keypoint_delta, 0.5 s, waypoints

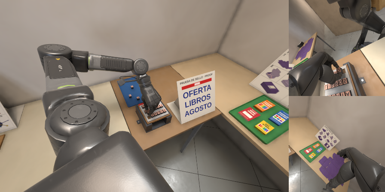R 566 -23 82, 0 100 0, 79 0 61, 96, tips 15 -12 123, 21 106 124, 4 106 125, -13 107 122, -28 104 102. L 21 487 356, 0 100 0, -56 0 83, 5, tips 15 -32 124, 16 -60 125, 7 -45 63, -10 -42 56, -22 -41 51. Base. Head 52 47. Camera 624, 0 73 69, 100 0 0

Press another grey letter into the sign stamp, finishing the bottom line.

R499500500501500500501499500 L504512494506499498495499503t501486496i502513496m500500500r500500500l500500500 B500500500
